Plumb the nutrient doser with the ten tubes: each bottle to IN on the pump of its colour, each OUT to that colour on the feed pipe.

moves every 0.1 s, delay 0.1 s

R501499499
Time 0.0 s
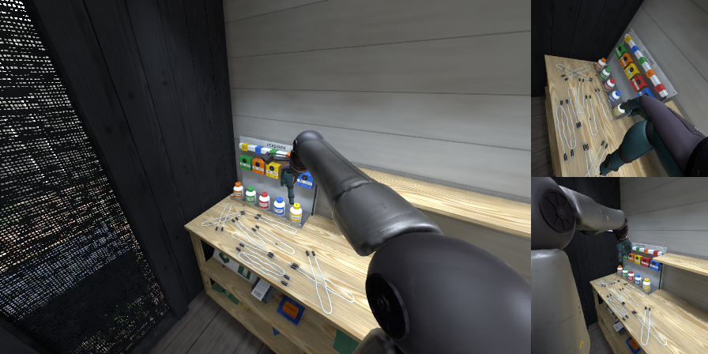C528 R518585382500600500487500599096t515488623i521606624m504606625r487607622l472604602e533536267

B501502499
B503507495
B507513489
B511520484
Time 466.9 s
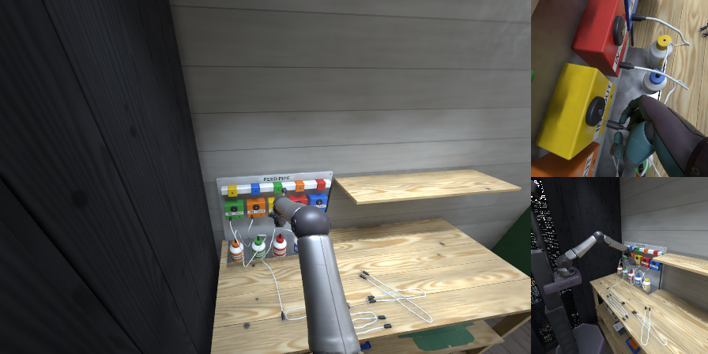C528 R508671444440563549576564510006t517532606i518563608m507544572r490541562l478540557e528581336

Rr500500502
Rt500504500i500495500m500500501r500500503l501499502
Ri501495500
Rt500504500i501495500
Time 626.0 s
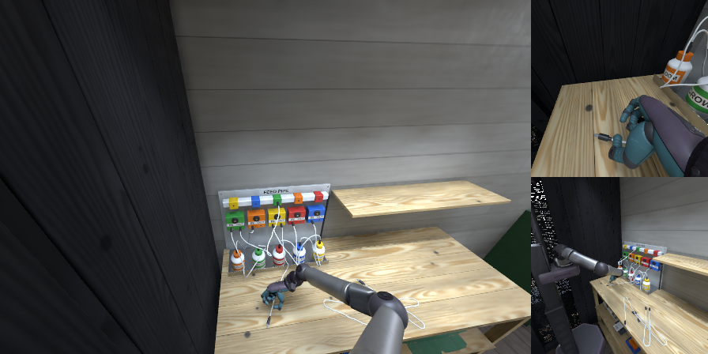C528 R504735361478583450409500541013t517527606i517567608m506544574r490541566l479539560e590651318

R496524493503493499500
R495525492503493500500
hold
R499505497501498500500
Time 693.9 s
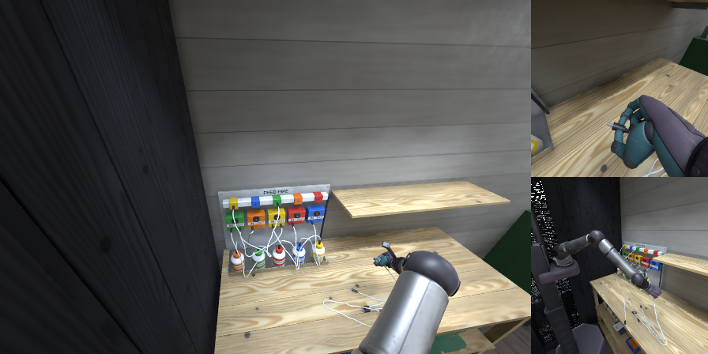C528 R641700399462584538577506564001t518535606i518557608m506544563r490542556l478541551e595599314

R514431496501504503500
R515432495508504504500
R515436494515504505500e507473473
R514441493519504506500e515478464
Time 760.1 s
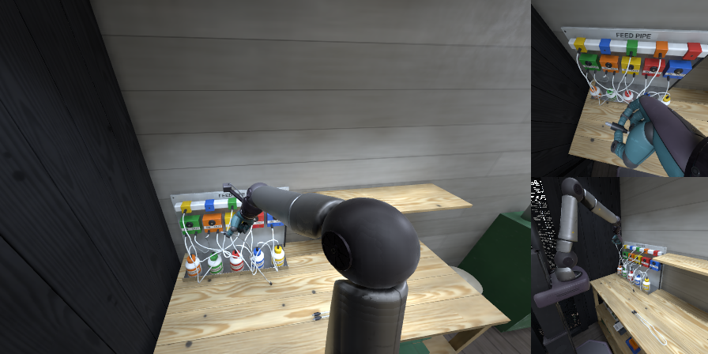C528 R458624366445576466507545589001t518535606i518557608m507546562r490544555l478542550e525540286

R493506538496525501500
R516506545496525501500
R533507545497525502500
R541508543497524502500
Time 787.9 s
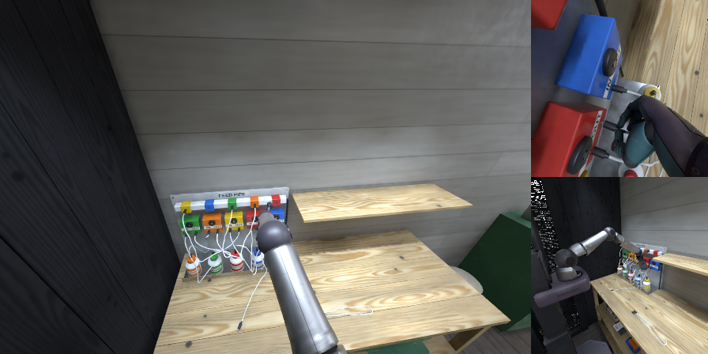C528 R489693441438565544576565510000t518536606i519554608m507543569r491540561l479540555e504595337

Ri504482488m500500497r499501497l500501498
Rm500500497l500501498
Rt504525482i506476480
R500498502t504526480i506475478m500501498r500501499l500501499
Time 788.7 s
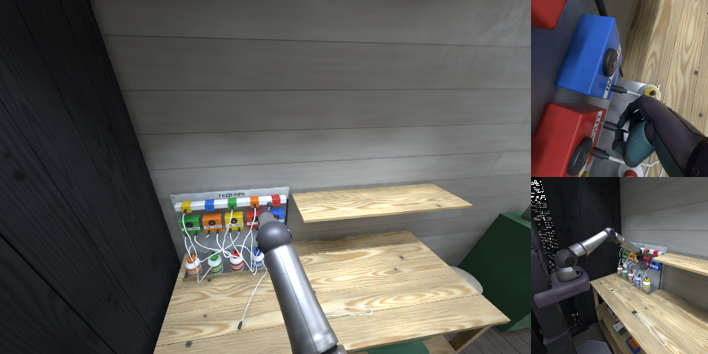C528 R489693441439566544576564509000t517538606i519555609m507544563r490542557l478542551e504596338

R500496512r500501499
hold
hold
hold
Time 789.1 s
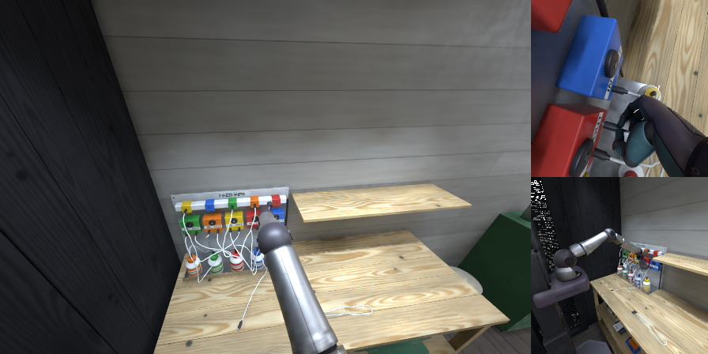C528 R490693443439566544576564509000t517538606i519555609m507545562r490543556l478542551e505598340

R499495511
R499496510
R499496510
R499495512
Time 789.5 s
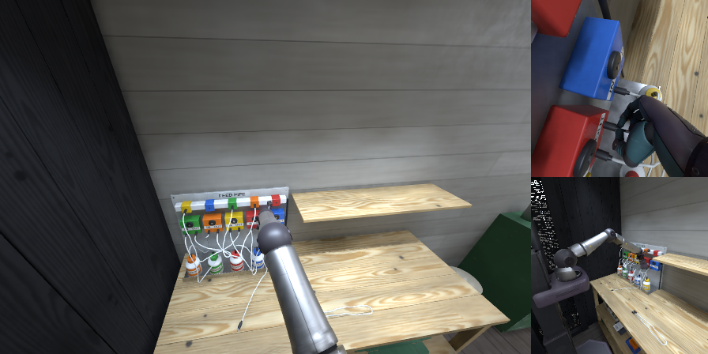C528 R489692443439566544576564509000t517538606i519555609m507545562r490543556l478542551e505598339

R499495513
R499495514
hold
R499495514
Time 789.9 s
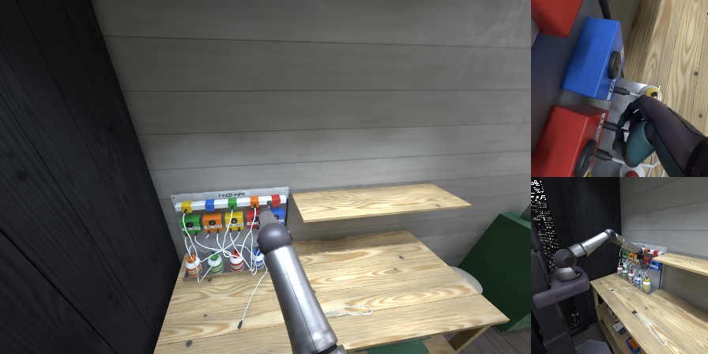C528 R489692444439566543576564509000t517538606i518555609m507545562r490543556l478542551e505599340

hold
hold
R500496504t505525481i507473478
R501496495t505524482i507474479
R502497493t503517489i504482486m500499503r500499502l500499501
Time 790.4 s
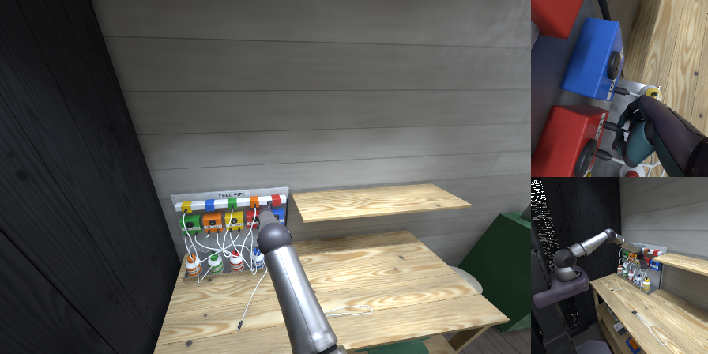C528 R490692444439566544576564509000t517538606i518555609m507545562r490543556l478542551e505598340

R502497493t501502496i501498495m500498507r500498506l500499503
Rt500490500i499510498m500499507l501497506
Rt500488500i499512498m499499508l501498507
Rt500488502i498512500m500498504r500500502
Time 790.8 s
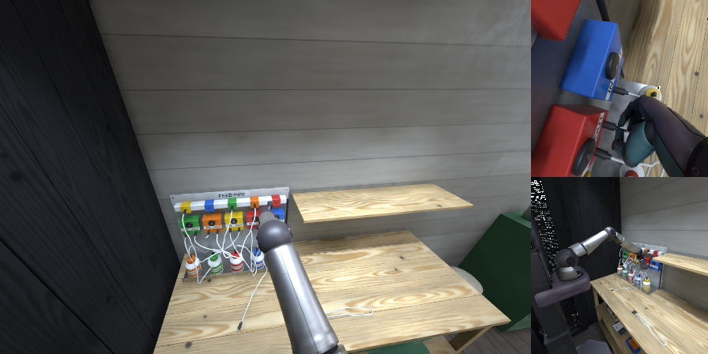C528 R490691441439565544576564510001t517535605i518559607m507544569r490541561l479539555e505595337

Rt500495501i499505501m500500504r500500502
Rt500499500m500501502r500500502
Rr500500502l500500501
R504496496i500499500r500500502
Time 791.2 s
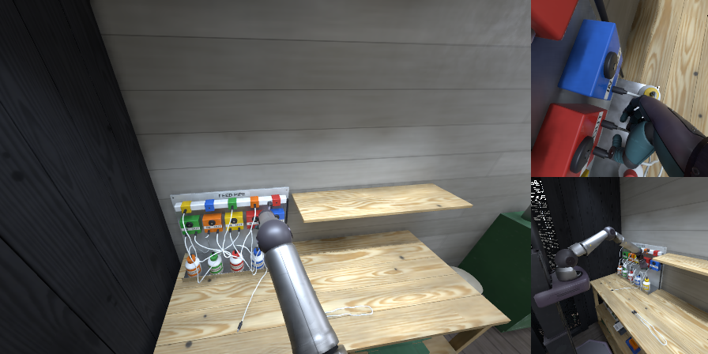C528 R490691441439565544576564510013t517527607i517567608m506543574r490541564l479539559e505594337

R508492492r500500502
R513486484
R518483475
R520483462
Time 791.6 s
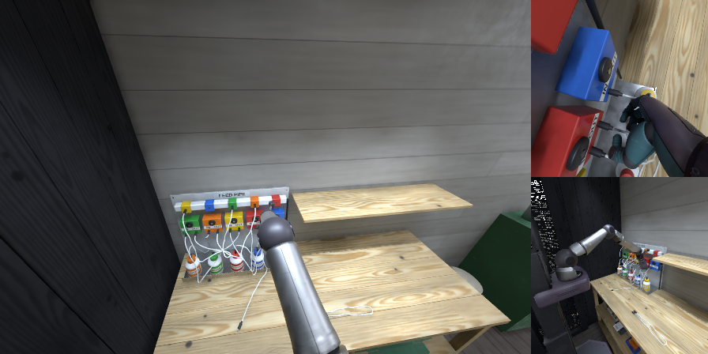C528 R492689438439565544576564510013t517527606i517567608m506544574r490541566l479539560e506591336

R520484451
R515488446501496500500
R509492448503491500500
R504498456505485500500
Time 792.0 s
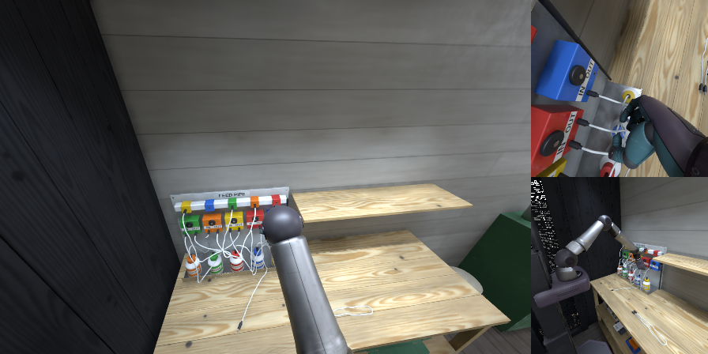C528 R498684423438565543576564512013t517527606i517567608m506544574r490541566l479539560e509576329

R500502465507481499500
R499505471508478499500
R497506473508477499500
R496508474508477499500
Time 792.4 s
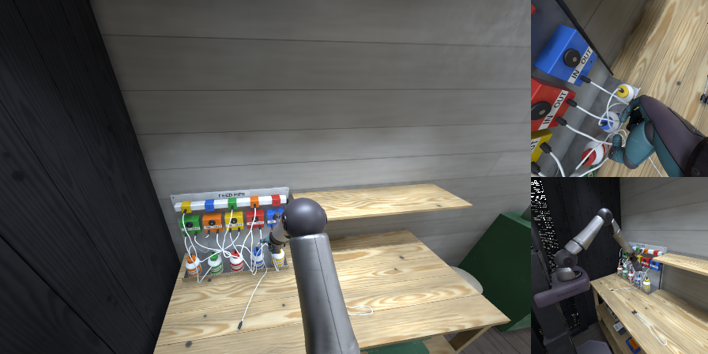C528 R498685410430563534571562533013t517527606i517567608m506544574r490541566l479539560e521568326

R495509474509478499500
R494510475509478500500
R493511476509478500500
R493511477508477500500
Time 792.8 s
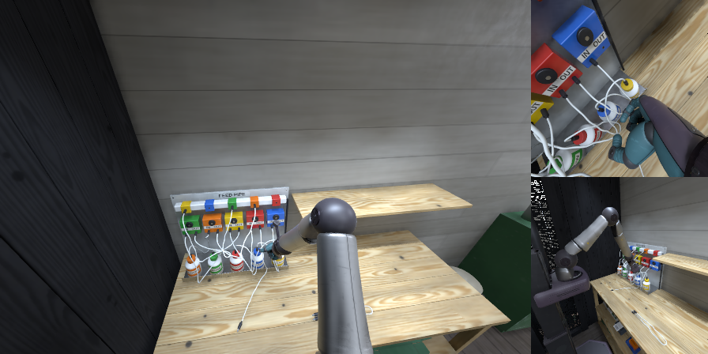C528 R495689402424561521560557556013t517527606i517567608m506544574r490541566l479539560e538569328

R493512477508477500500
R492513478509478500500
R492513478509478500500
R491514479509478500500
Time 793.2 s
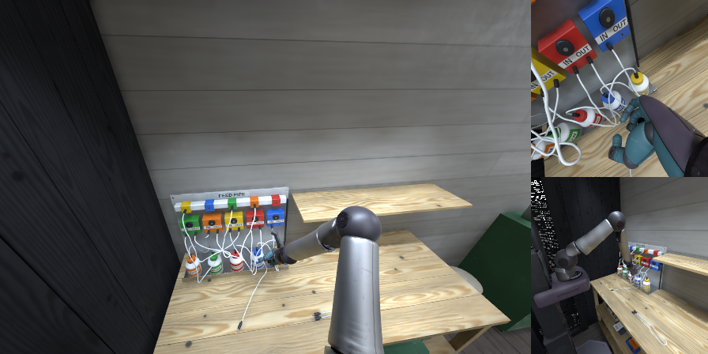C528 R492693394420560506543550575013t517527606i517567608m506544574r490541566l479539560e555577330

R491515479508478499500
R491516480508478499500
R490516480508478499500
R490516480509478500500
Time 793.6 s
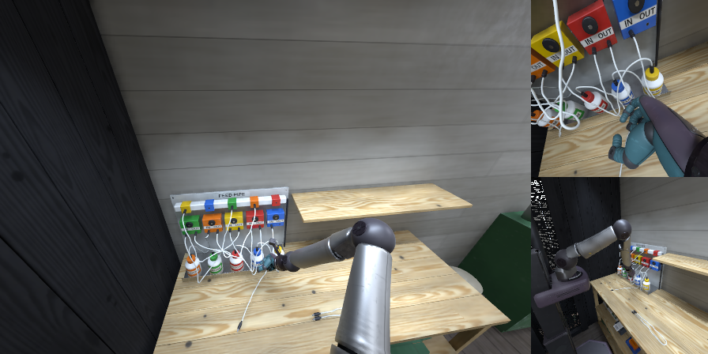C528 R489698386421561491523542588013t517527606i517567608m506544574r490541566l479539560e568587331

R490516480509478500500
R490517481509477500500
R489517481508477499500
R489518481508478499500
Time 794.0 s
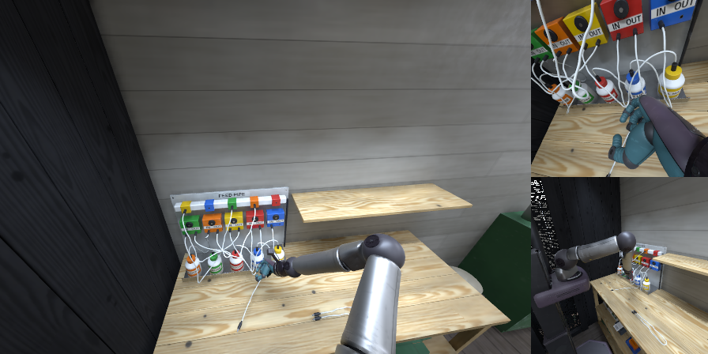C528 R485705379427564475495531595013t517527606i517567608m506544574r490541566l479539560e580605330

R489518482508478499500
R489519482509478500500e519553492
R489519483509478500500e516554490
R489519483509478500500e511552491
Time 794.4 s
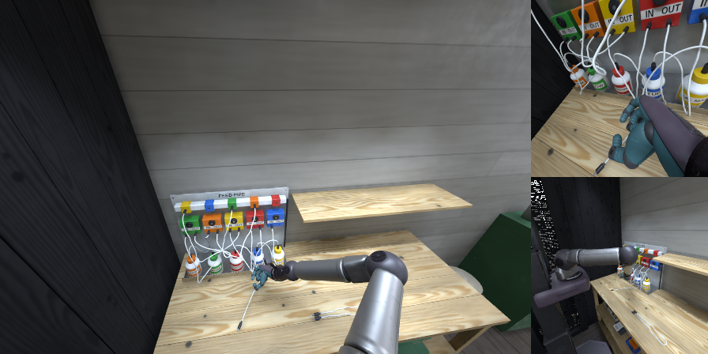C528 R482711373434567465474523594013t517527606i517567608m506544574r490541566l479539560e585617328

R489519483508478499500e505551492
R488519483508478499500e501547493
R488519483508478499500
R488521483509478499500
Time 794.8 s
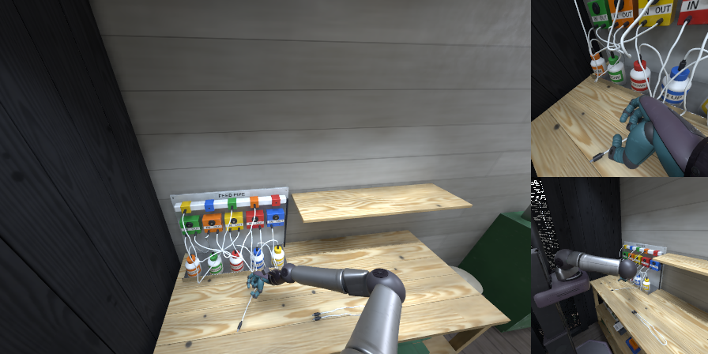C528 R479718367445571456451515586013t517527606i517567608m506544574r490541566l479539560e588634326

R488521483509478499500
R489521484509478499500
R489521484508478499500
R489522485508478499500
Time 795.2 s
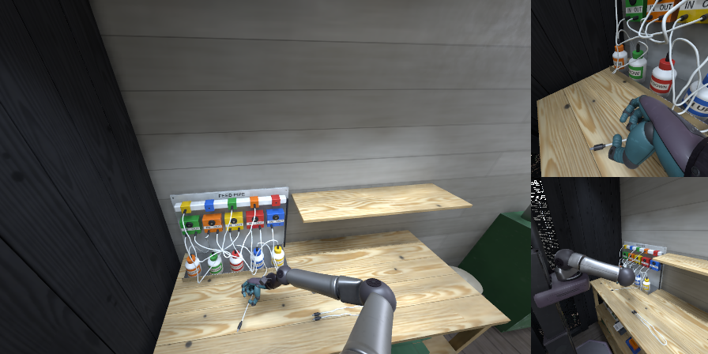C528 R475725362458576451430508571013t517527606i517567608m506544574r490541566l479539560e585646325

R489522485508478500500e480517508
R490523486508478500500e477510512
R491522487508479499500e476505514
R494516491506485499500e483502510
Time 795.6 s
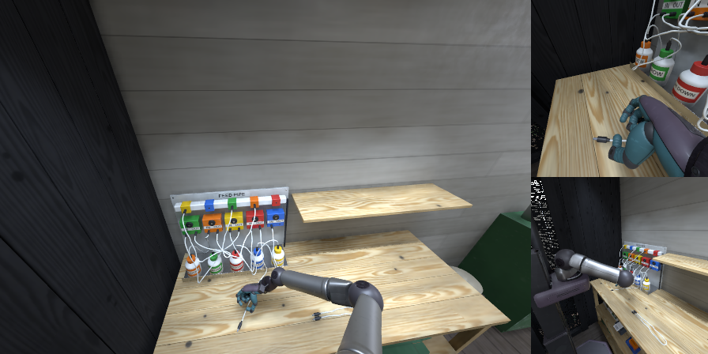C528 R472733357471581449414502552013t517527606i517567608m506544574r490541566l479539560e579652327

hold
hold
hold
hold
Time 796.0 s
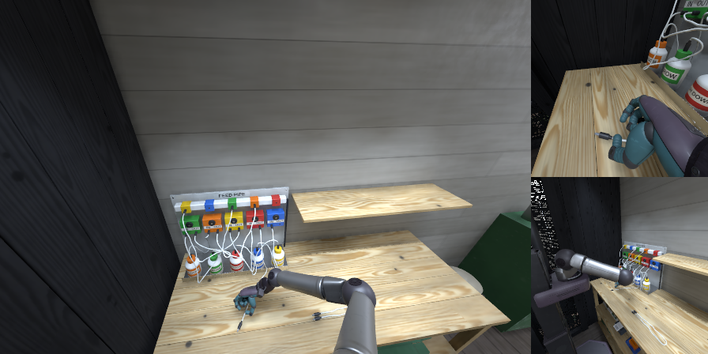C528 R471736356477583450410501543013t517527606i517567608m506544574r490541566l479539560e574653330

hold
hold
hold
R499499500
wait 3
R497514495502496500500e490504504
R495526492503492500500e481507508
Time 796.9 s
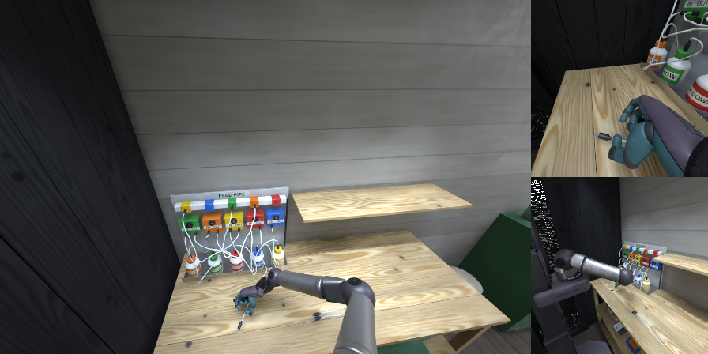C528 R471736356477583450410501543013t517527606i517567608m506544574r490541566l479539560e574653330

R495526492503492500500e482507507
hold
hold
hold
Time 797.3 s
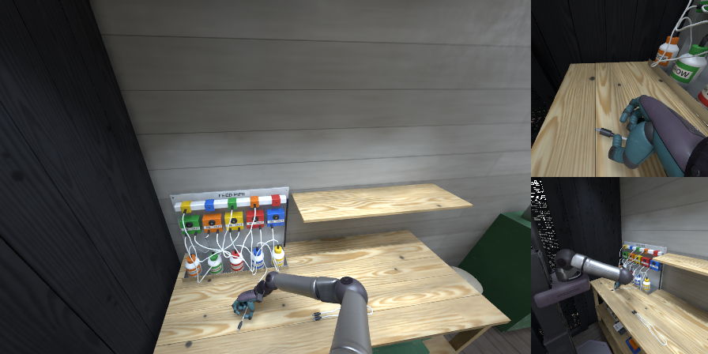C528 R470743354481585451407500536013t517527606i517567608m506544574r490541566l479539560e570654332

hold
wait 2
Re496493505
Re494488508
R499503495e492486509
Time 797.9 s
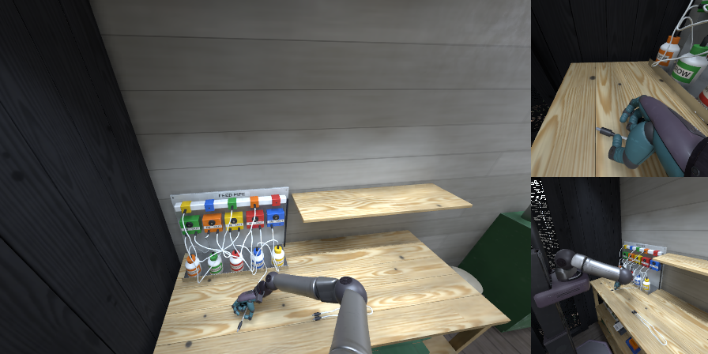C528 R470744354481585451407500536013t517527606i517567608m506544574r490541566l479539560e569654332

R496512486e492495506
R494518479
R495520480
R498516488
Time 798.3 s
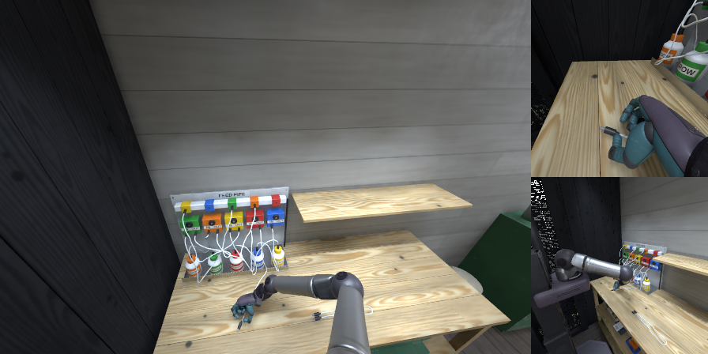C528 R469747351481585451407500536013t517527606i517567608m506544574r490541566l479539560e567651334

R499510495
R500506498
hold
hold
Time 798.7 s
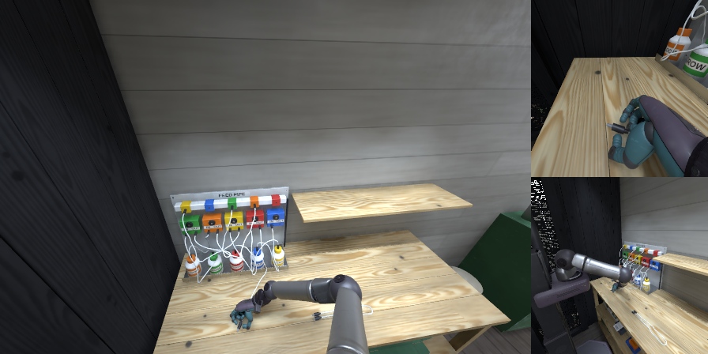C528 R468751348481585451407500536013t517527606i517567608m506544574r490541566l479539560e566654334

hold
Rt500505500i500495500
hold
Ri500495500
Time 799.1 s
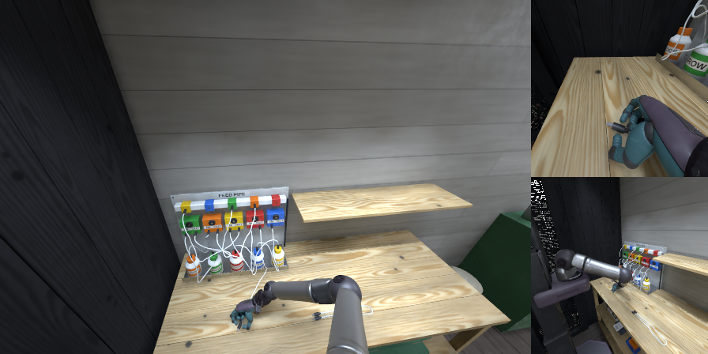C528 R468751348481585451407500536012t517528606i517566608m506544574r490541566l479539560e566654334

Ri501495500
Rt500501500i501495500
Rt500502500i501495500
Ri500499500
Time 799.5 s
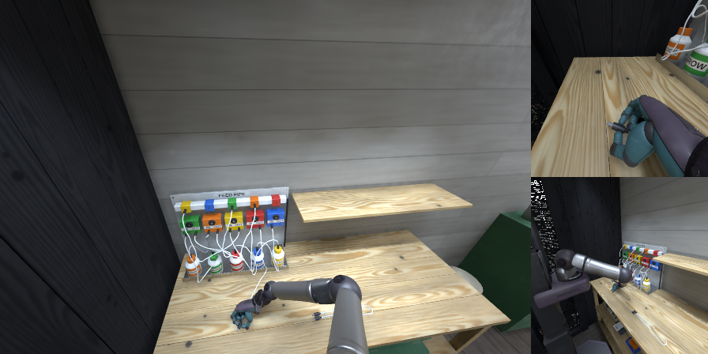C528 R468751348481585451407500536004t517532606i518560608m506544574r490541566l479539560e566654334

Rt501506497i501493496m500500499r500500499l500500499
Rt502515492i503485491m500500497r500500497l501500497
Rt503521487i505479485
R501499500t503521488m500500497r500500497
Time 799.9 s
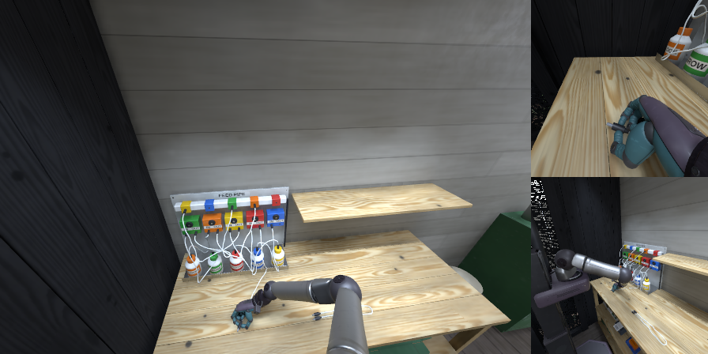C528 R468751348481585451407500536002t518534606i518557608m506544573r490541565l479539559e566654334

R501497500m500500497r500500497l501500497
R502494502i505480487m500500497
R503490506m500500497r500500497
R504483509m500500497r500500497l500500498
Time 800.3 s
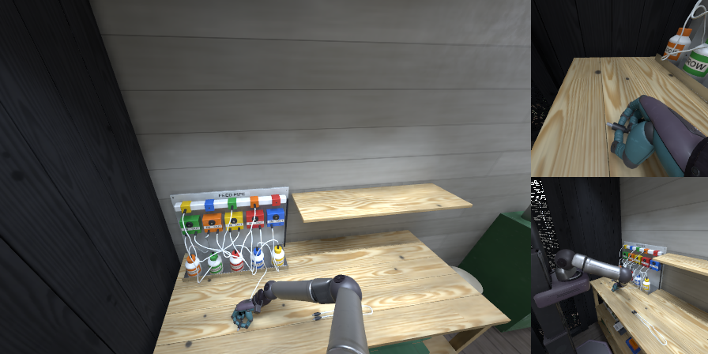C528 R468751348481585451407500536000t518535606i519557607m506544569r490541561l480539555e566654334

R504472510
R504467508t503520487i505480486m500500497r500501497l500501498
R502475505
hold
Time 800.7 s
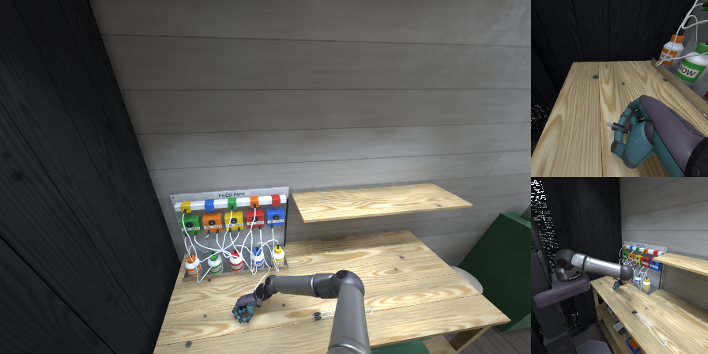C528 R469743351481585451407500536000t518535606i518557608m506544566r491541558l479539553e568648335

R500495500m500501498r499501499l500501499
hold
hold
R502482499498501498500
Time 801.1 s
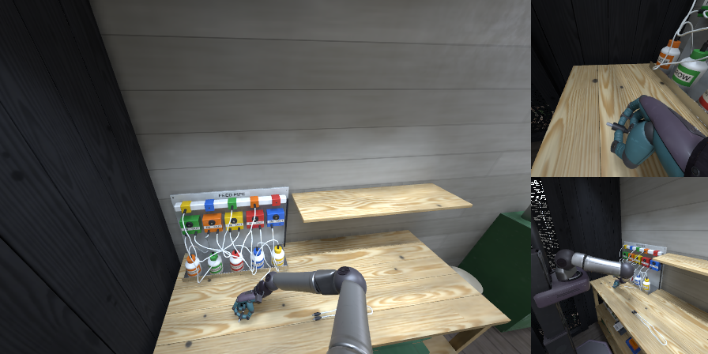C528 R469740352481585451407500536001t518535606i518557608m507545563r490542557l479541552e568645335

R503465499496504496500r500501499l500501499
R504458500493508492500
R504462500490511490500
R505467502487514489500
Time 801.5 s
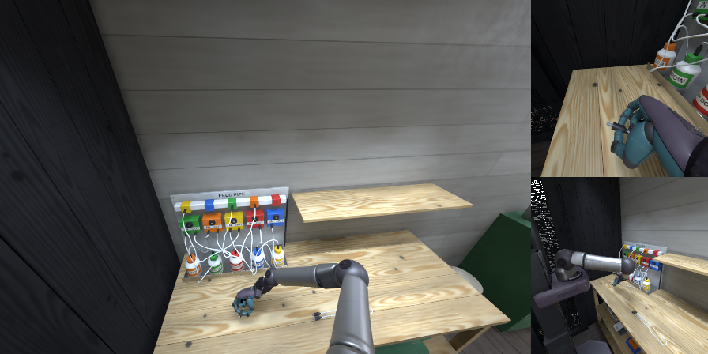C528 R470732352482584448408505540001t518535606i518557608m507545563r490542556l478541551e569636337

R506469504485516490500
R508468504485516490500e495461502
R509468505484517491500e496464500
R511467506484517492500e499468498
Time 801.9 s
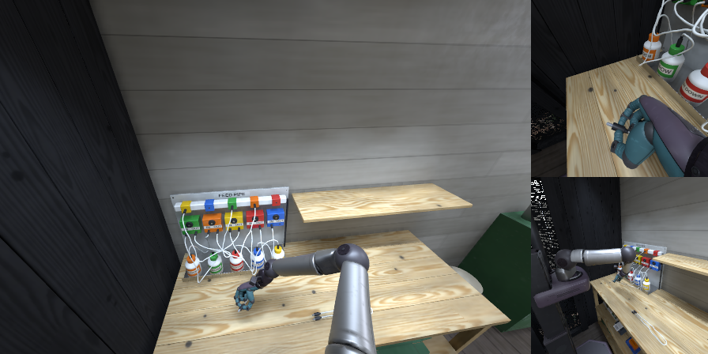C528 R472721353482577438418523552001t518535606i518557608m507545563r490543556l478542551e566620340

R512468508484517494500e501469496
R513467509484517495500e505473494
R514467509484518496500
R515467510484518496500
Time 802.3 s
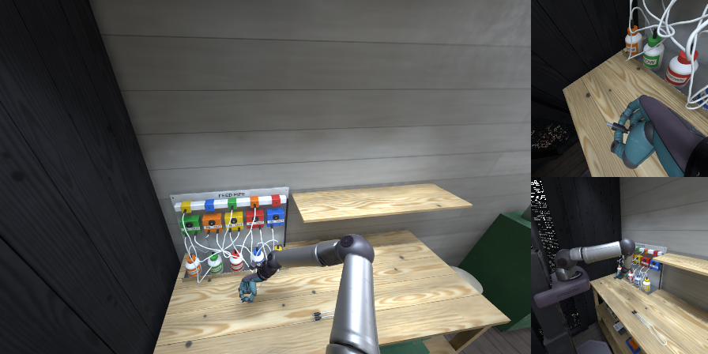C528 R475710355475566429432540562001t518535606i518557608m507545563r490543556l478542551e566610338

R516467511485519497500
R518467513485519498500
R519467514486520499500
R519468515486520500500
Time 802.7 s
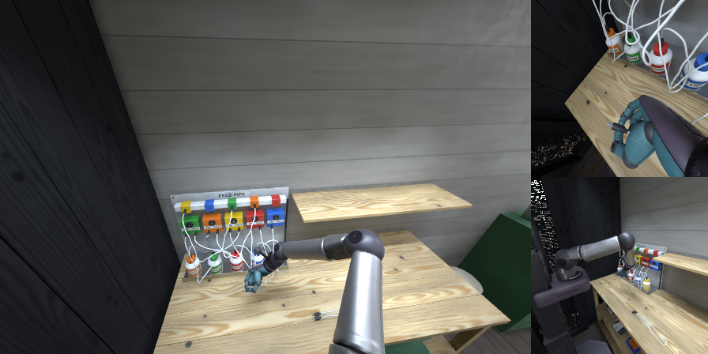C528 R480698359461554426448554566001t518535606i518557608m507545563r490543556l478542551e569601335

R520469516487521501500
R520469517488521501500
R521469517489521501500
R521470518490522501500
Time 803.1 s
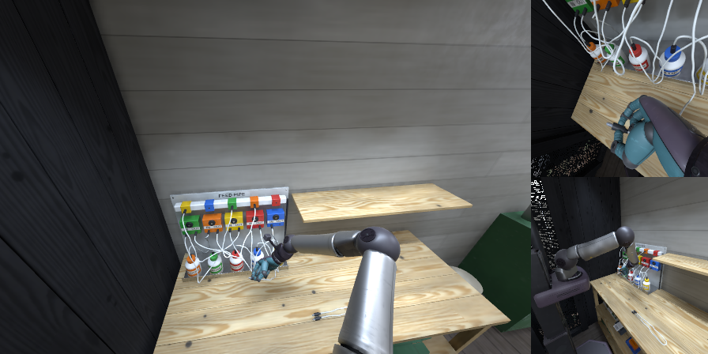C528 R486687365443543430464564568001t518535606i518557608m507545563r490543556l478542551e574594330

R521471519490522502500
R521472520491523502500
R521472521492523501500
R521473522493523500500
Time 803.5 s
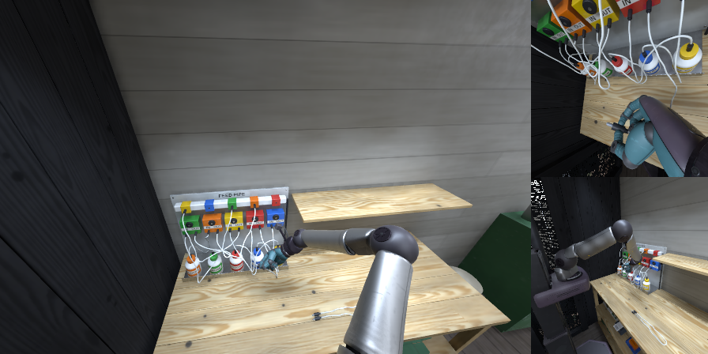C528 R492677372426534442481572567001t518535606i518557608m507545563r490543556l478542551e578588324

R520474523494523500500
R519475524494524500500
R519476525495524500500
R518477525495524499500
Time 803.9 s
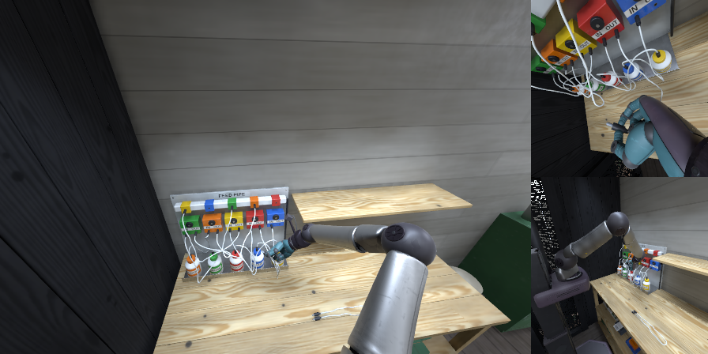C528 R498668381413530462499577564001t518535606i518557608m507545563r490543556l478542551e580580319

R518477526495524498500
R516479527495524497500e486476490
R515480528496524496500
R514481529496524495500
